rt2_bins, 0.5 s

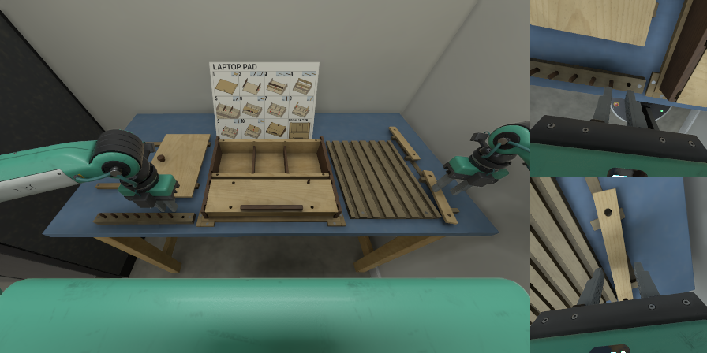R 448 -583 36, 0 1 -100, -20 -98 0, 46. L 370 273 64, 1 0 -100, 0 -100 0, 21. Base. Head 0 52. Camera 128 0 508, 62 0 -79, 0 -100 0

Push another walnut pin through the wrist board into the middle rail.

0 128 128 128 128 128 128 148 127 135 119 128 128 128 207 128 128 128 128 128
